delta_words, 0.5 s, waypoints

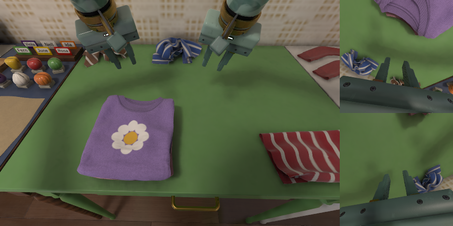R 114 234 368, -8 94 33, -95 -17 26, 31. L -117 228 368, 9 94 33, -95 18 -25, 30. Base. Head 0 50. Camera 1160, 0 77 64, 100 0 0

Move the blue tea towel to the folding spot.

R left 22 up 7 away 81 tipaway 8 ccw 5 tipleft 6 L right 38 up 7 away 81 tipaway 8 cw 5 tipright 7 B500500500
